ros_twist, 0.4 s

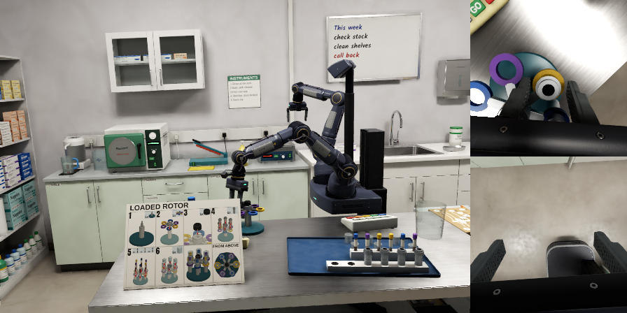R 170 -494 423, 1 -28 -96, -100 -4 0, 110. L 633 380 125, 14 11 -98, 60 -80 0, 44. Base. Camera 662 2105 690, -2 -98 -19, -100 3 -4

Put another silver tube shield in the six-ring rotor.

right_twist: {linear: {x: 0.000, y: 0.000, z: 0.000}, angular: {x: 0.00, y: 0.00, z: 0.00}}
right_gripper: {position: 0.110}
left_twist: {linear: {x: -0.062, y: 0.060, z: 0.118}, angular: {x: 0.00, y: 0.00, z: 0.10}}
left_gripper: {position: 0.052}
cmd_vel: {linear: {x: 0.000, y: 0.000}, angular: {z: 0.000}}
